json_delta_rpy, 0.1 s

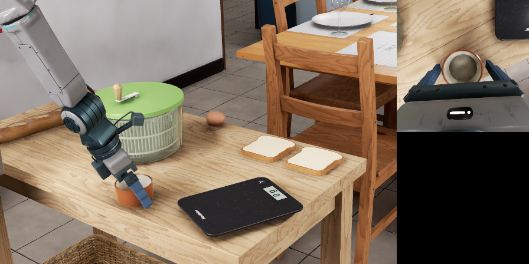R 451 353 21, 16 38 -91, 92 -38 0, 110. Camera 1407 -513 689, -61 69 -39, 76 64 -6

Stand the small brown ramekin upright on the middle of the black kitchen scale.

{"arm": {"position": {"x": 0.0, "y": 0.2, "z": -0.3}, "grip": 0.65}}
